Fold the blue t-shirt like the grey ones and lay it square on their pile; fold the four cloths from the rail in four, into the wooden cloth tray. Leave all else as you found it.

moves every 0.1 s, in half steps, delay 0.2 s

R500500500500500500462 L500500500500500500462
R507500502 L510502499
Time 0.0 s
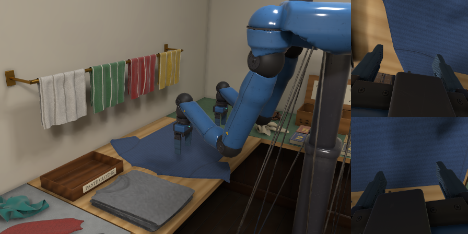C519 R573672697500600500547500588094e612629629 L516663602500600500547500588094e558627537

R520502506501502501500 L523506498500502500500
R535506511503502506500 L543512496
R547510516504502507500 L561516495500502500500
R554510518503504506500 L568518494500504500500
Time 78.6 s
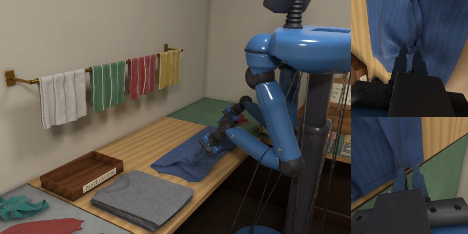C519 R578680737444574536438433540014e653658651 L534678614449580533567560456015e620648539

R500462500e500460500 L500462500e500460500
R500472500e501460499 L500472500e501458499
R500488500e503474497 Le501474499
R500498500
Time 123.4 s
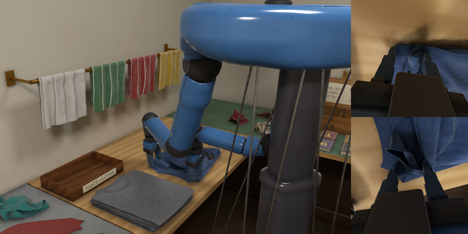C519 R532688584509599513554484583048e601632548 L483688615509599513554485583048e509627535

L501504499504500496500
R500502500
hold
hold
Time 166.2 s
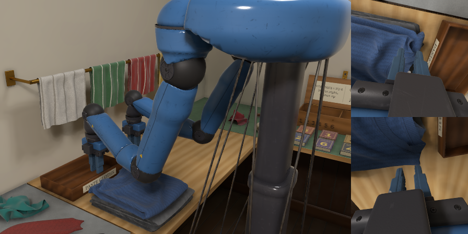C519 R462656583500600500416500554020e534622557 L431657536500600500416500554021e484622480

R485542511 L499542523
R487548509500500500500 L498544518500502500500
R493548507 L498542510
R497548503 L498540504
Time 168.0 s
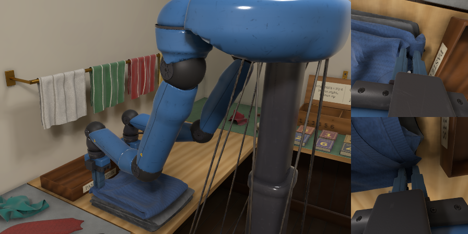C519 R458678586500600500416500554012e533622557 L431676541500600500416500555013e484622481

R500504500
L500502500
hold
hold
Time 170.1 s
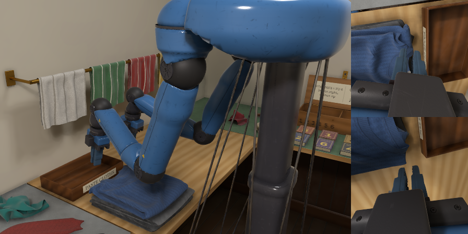C519 R456650585485598510418482554012e535623555 L429649540483598507439484578013e486623480

R490458493511500515500 L493458498504530519500
R490458493509500516500 L492456500504532519500
R489458494509500516500 L492456500502532517500
R490458498509500513500 L494458500502530517500
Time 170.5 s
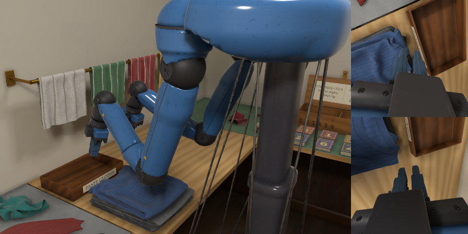C519 R454640584474595517420469552012e536623554 L427640540472595514462475589013e488624478

R492460497508500512500 L494460500498528518500
R492460497508500512500 L492460500491528519500
R492462497507500510500 L490460501488528519500
R490462498505500509500 L492460500488528519500
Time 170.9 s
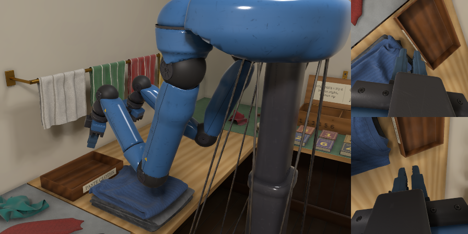C519 R451631583464590524424457549012e536624552 L426630540464590523487471595013e489624477

R490462498505500509500 L492460500488526519500
R490462498507500510500 L490460501488526519500
R490464498507500510500 L490462501488528519500
R489464500507500510500 L489464502486528521500
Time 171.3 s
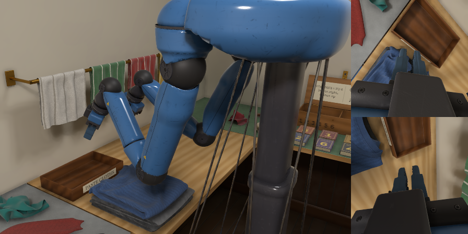C519 R449623582458586528428449547012e534623552 L423621540455586523512480597013e488623480

R487466501507500510500 L489464502486526521500
R487466501507500510500 L489464502488526519500
R487464501505500509500 L487462504488526519500
R489464500505500509500 L487462504488528519500
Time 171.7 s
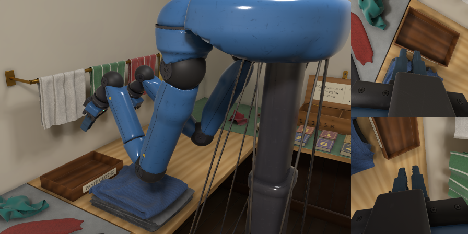C519 R447615582451581532432442544012e532622552 L421613541447581525534493594013e487622482

R487466501507498510500 L487464504488528519500
R487466501507498510500 L487464504488526519500
R487464501507500510500 L488464505488526519500
R486464502507500510500 L487464507488528519500
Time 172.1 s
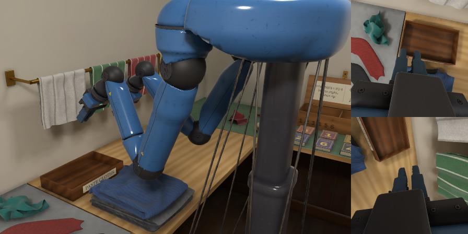C519 R444607582445576536436435541012e529621551 L418605541442575530554508584013e485621483

R486464502507500510500 L487462507488528519500
R486462502507500510500 L487462507488526519500
R486462502505500509500 L488462508488526519500
R487462501505500509500 L488462508486528521500
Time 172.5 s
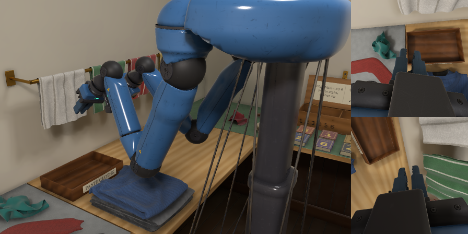C519 R441599583440570539441428537012e527620551 L415597543438569536567524570013e483620485

R487460501504500507500 L487462507484526521500
R486460502 L487460507481522518500
R484462504501500501500 L487462507478520518500
R483460505503500503500 L486462508478522518500
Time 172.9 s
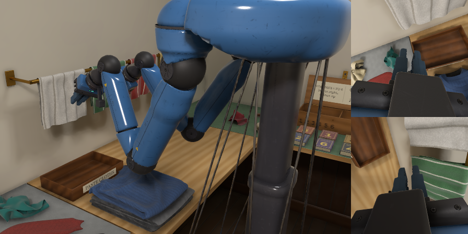C519 R438591583435564542446423534012e522617551 L412588544435564542575542551013e479618487

R483460505 L486462508478522518500
R483458505501500504500 L486460508478522518500
R483458505 L486460508478522518500
R483458505503500503500 L483460508478520518500
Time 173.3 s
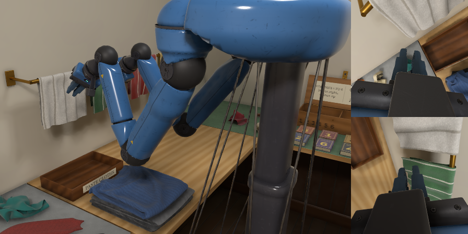C519 R434582584435563542447422533012e515613553 L409580546434562542575559530013e474613492

R481458506 L481462509478520518500
R480458505501500501500 L481462509478522518500
R479456506501500504500 L483460511477522519500
R479456506 L483460511478522518500
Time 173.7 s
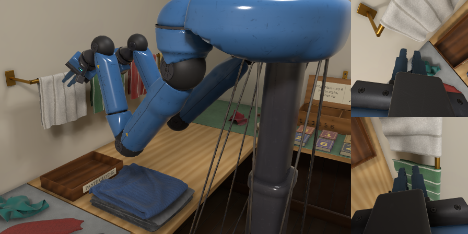C519 R430573586433561543449420532012e508607554 L405571548433560542569572507013e469608497

R480456508503500503500 L483460511478522518500
R480456508 L483460511478520518500
R483464505501500501500 L486468508482516513500
R487474504 L490478507487512509500
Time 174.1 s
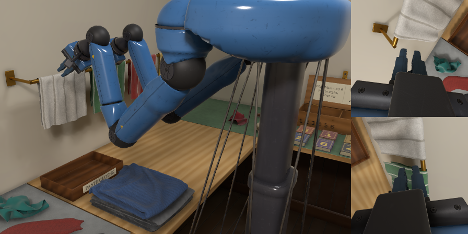C519 R425563587432558544451419531012e501600555 L401563551432559544557580482013e463601502

R494488503 L494486503494506505500
R500496500
hold
hold
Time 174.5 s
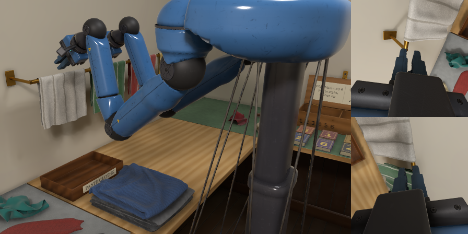C519 R422557588432558544451419531012e497595556 L399558552431558544549582469013e460597504

R493502507499500499536 L493502507499500499536
R485506516497500497500 L482506513496500496500
R475512526495500494500 L474512522496500493500
R469516531493500490500 L469518526493502490500
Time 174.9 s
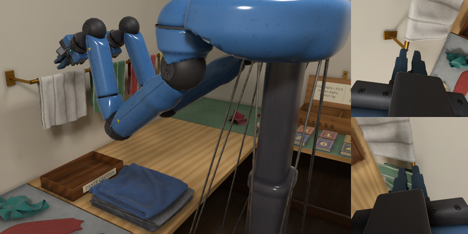C519 R422558589432558544451419531012e497595557 L398558552432558544549581469013e460597504

R469518531493500490500 L466520526493502490500
R469520528493500490500 L467520523493500490500
R471522524493500490500 L469520523493500490500
R472522523493500493500 L471522521495500491500
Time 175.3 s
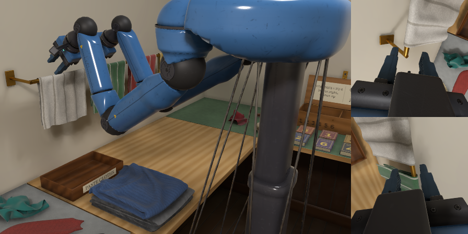C519 R415561595436565542446424535045e494591561 L391561558436565542554576465048e457593505

R471526521496500496500 L471526519497500494500
R471526521 L471528519
R472530517 L471532519
R474534516 L474534516
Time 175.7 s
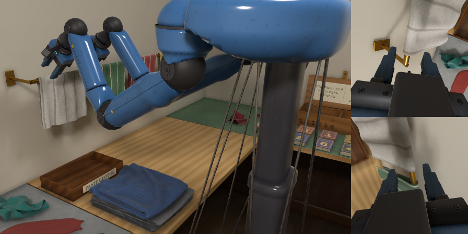C519 R409566601440570539441429538048e493587565 L384567563441571539559571462049e454589506

R480530513 L481528512
R487520509 L487520509
R494510503
L500500500
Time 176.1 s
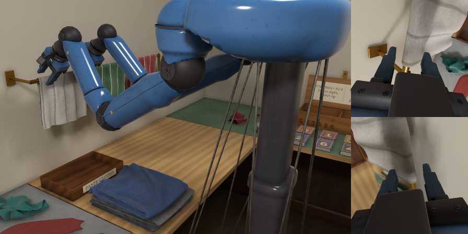C519 R403574604440570538441429538048e493587566 L379574566441571539559571462049e454590506

hold
hold
R499500501500500500497 L499502501500500500497
R497502503 L496504504
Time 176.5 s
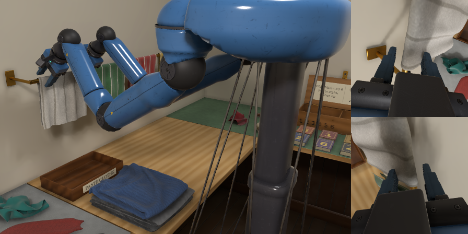C519 R402575605440570539441429538048e493588566 L378575567441571539559571462049e454590505

R496504504 L494504503
R496504504500500497497 L494504503
R499502501 L497502503500500500497
R501500499500500500497
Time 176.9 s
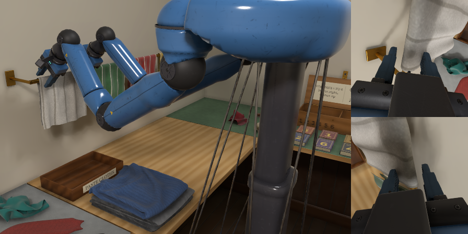C519 R401576605440570538441429538045e493588566 L377576568441571539559571462046e454590505

R501500499 L501498499500500500497
R500498500500500500497
L501500499500500500497
R500500500500500500497 L500500500
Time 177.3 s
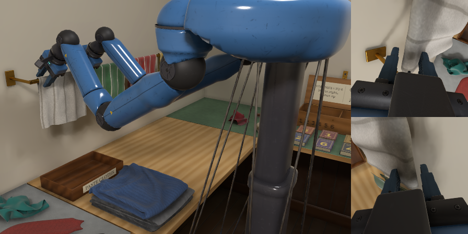C519 R401576605441571538440429538040e493587566 L376576568441571539559571462040e454589505

L500500500500500500497
R501500499500500500497
L501498499500500500497
R501498499500500500497
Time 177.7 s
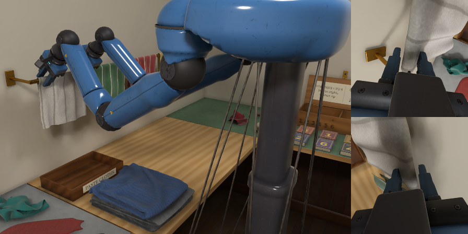C519 R401576606441571538440429538034e493587566 L376576568441571539559571462034e454589505

L500498500500500500497
R500498500500500500497
R500500500 L500500500500500500497
R500500500500500500497
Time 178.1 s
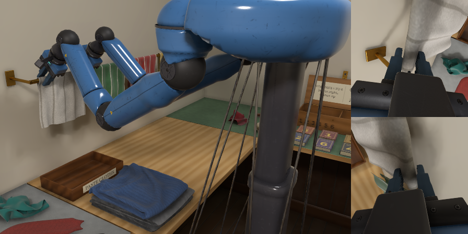C519 R401576605441571538440430538028e493587566 L376576568441571539559571462028e454589505

L501500499500500500497
R501498499500500500497
L501498499500500500497
R500500500500500500497
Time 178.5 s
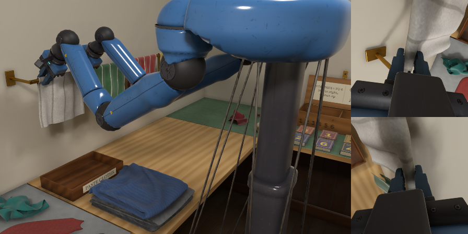C519 R401576605441571538440430538022e493587566 L376576568441571539559571462022e454589505

L501500501500500500497
hold
hold
hold
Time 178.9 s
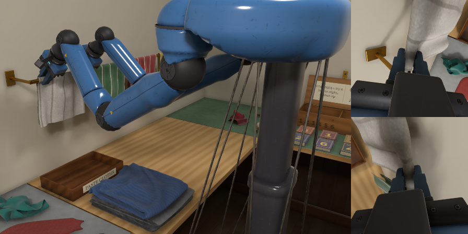C519 R401576605441571538440430538019e493587566 L376576568441571539559571462019e454589505

hold
hold
hold
hold
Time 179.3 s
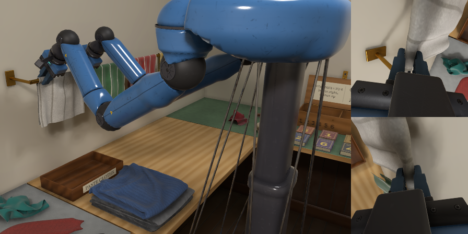C519 R401576605441571538440430538019e493587566 L376576568441571539560571462019e454589505

hold
hold
R501498499500500500497 L501498499500500500497
R504498499 L504498499
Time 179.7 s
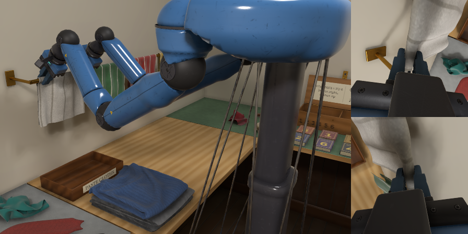C519 R401576605441571539440430538019e493587566 L376576568441571539559571462019e454589505

R504496499 L506496497
R506494497 L506494497
R507492496 L507492496
R507492496
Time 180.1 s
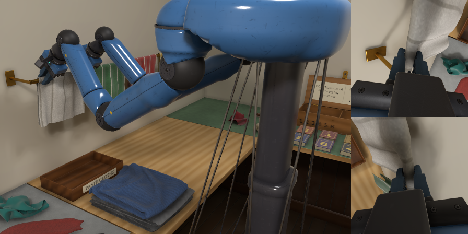C519 R401576605441571538440430538019e493587566 L376576568441571539560571462019e454590505

R509492495 L509490495
R509490495 L509490495499500501497
R509492495500500503497 L509490495
R509492495
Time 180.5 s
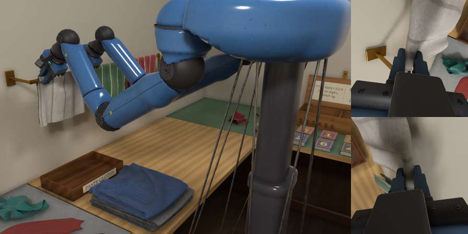C519 R401575605441571538440430538019e493587566 L377575567441571538560571462019e454590505

R509492495500500500500 L509490495
R509490495 L509490495
R509490495500500500497 L509490495
R507494496500500500497 L507492496501500501497
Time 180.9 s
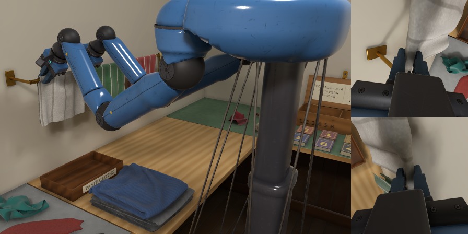C519 R402575605440571538441429538018e493588566 L378575567441571538560570461019e454589506

R504498499500502500497 L503496497500500500497
R500498500500502500497 L501500499
R500498500500500500497 L500498500500500500497
R503496497 L501498499
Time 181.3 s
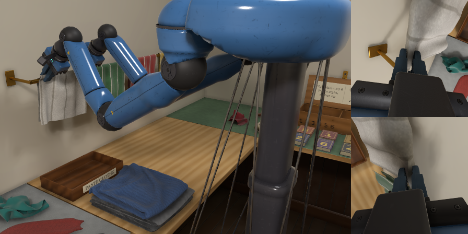C519 R404573604440570539441429538012e493588565 L379573566440570538559571462013e454589506

R506494497500500500497 L504494496500500500497
R506494497 L506494495
R506494497500500500497 L506494497
L504496499500500500497
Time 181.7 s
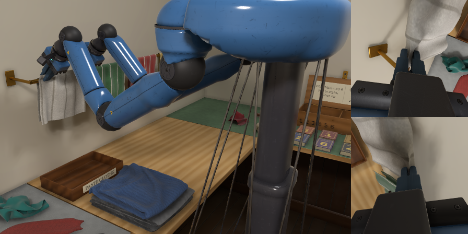C519 R404573604441571539441429538003e493587565 L379573566440571538559571462010e454589506

R501498499
R501498499500500500507 L501500499
R501498499
hold
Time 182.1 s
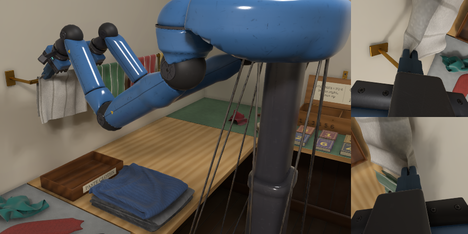C519 R405572603441570539441429538003e493587565 L380572565440570538559571462003e454589506

L500500500500500500507
hold
hold
hold
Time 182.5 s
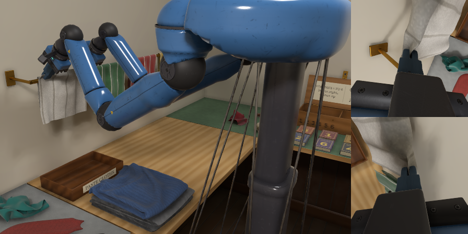C519 R405571603440570539441429538003e493588565 L380572565440570538559571462003e454590506

hold
L501498499
hold
hold
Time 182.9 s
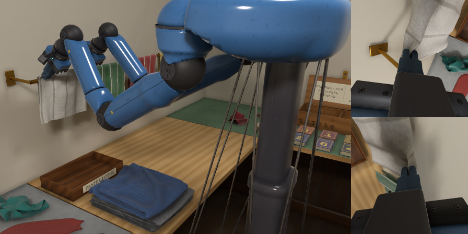C519 R405571603440570539441429538003e493588565 L380572565440570538559571462003e454590506

L500500500
hold
hold
hold
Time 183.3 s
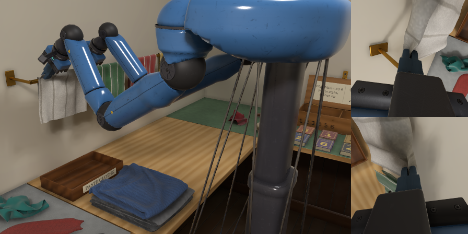C519 R405571603440570539441429538003e493588565 L380571565440570538559571462003e454590506

hold
hold
hold
hold
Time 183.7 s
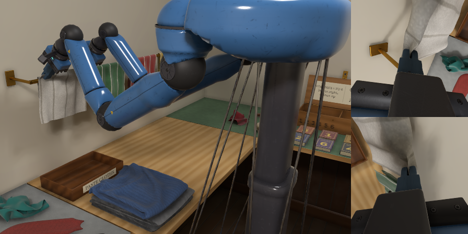C519 R405571603440570539441429538003e493588565 L380571565440570538559571462003e454590506

hold
hold
hold
hold
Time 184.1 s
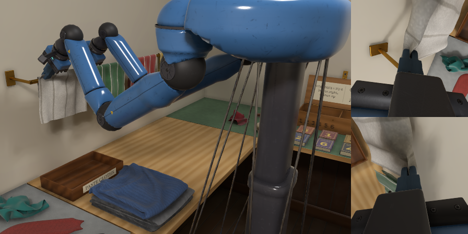C519 R405571603440570539441429538003e493588565 L380571565440570538559571462003e454590506

hold
R503486497500500503490 L503486497500500503490
R506472497503500506500 L504472496503500506500
R510458493505500509500 L509458495505500509500
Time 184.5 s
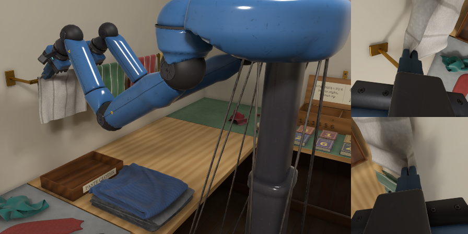C519 R405571603440570539441429538003e493588565 L380571565440570538559571462003e454590506

R513448491507500510500 L514448492507500510500
R517444489507500510500 L517444489507500510500
R519444488507500510500 L517444489507500510500
R519446488507500510500 L517446489507500510500
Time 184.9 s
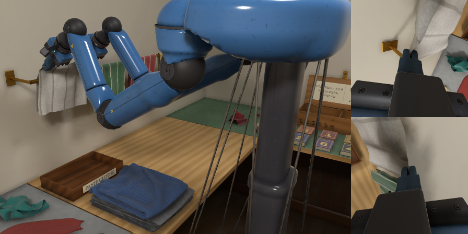C519 R407562602436565541446424535002e492587565 L383562564436565541554576465003e454589507

R519444488508500512500 L519446488508500512500
R520444487508500512500 L520444487508500512500
R522446485508500512500 L523444487507500510500
R526448484507500510500 L526448484505500512500
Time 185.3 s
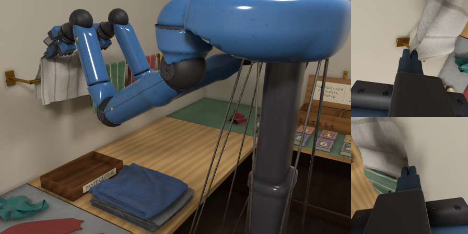C519 R411549599431557545453418531002e491585563 L387550561431557545548582469003e454587508

R528450483507500510500 L528450483507500513500
R529456481508500512500 L531456480508500512500
R531464480508500512500 L532462479508500512500
R536468477507500510500 L535468479507500510500
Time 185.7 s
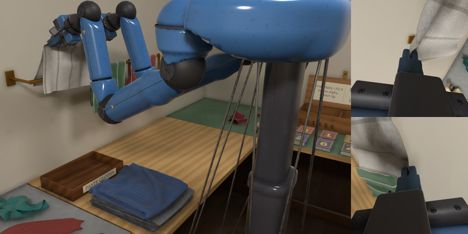C519 R417538595426548547459412526002e490584561 L392538558426548547540588474003e454585510

R539470475505500512500 L538472476507500510500
R544474473507500510500 L544476473507500510500
R544478473507500510500 L545478472507500510500
R538484476505500509500 L538484476505500509500
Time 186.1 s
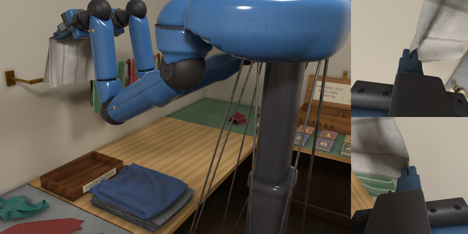C519 R425531590422539549467408522002e490585558 L400532552423539550533592479003e456586511

R528490483504502507500 L528490483504500507500
R513496491 L513494491
hold
hold
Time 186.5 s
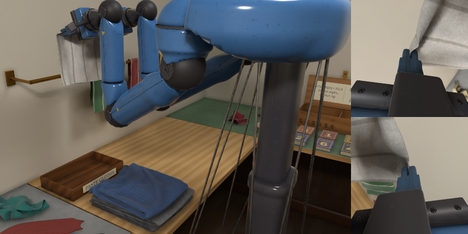C519 R432528585421533551473406518002e491588554 L408528548421533551527595482003e459589512

hold
hold
hold
hold
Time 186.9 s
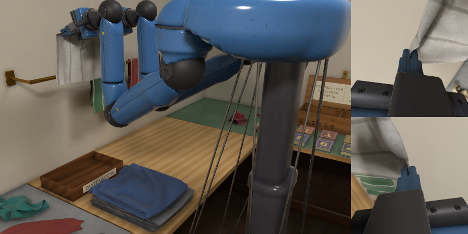C519 R432529585421533551473406518002e491588554 L408529548421533551527594482003e459589512

L501498499
hold
hold
hold
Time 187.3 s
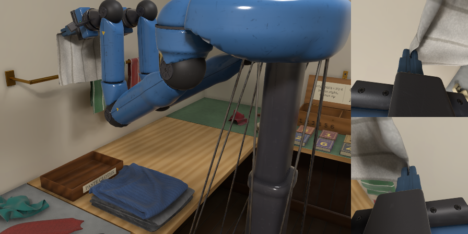C519 R432528585421533551473406518002e491588554 L408528547421533551527594482003e459589512

B500497500
B500491500
B500484500
B500476500
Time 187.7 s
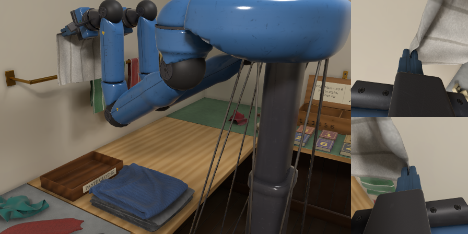C519 R432528586421533551473406518002e491588554 L408528548421533551528594482003e460588512

B500468500
B500461500
B500456500
B500451500
